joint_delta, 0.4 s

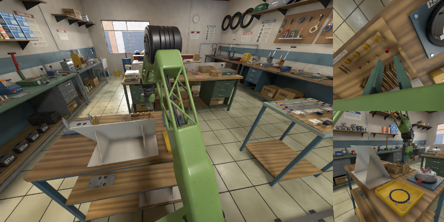R joints 1 34 96 0 50 32, 870 -10 106, 0 0 -100, -54 -84 0, 27. Torso joints 540. Base. Head -22 32. Camera 22 161 623, 78 -31 -54, -37 -93 0

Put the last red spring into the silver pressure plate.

R496532523501448317500 B500500500
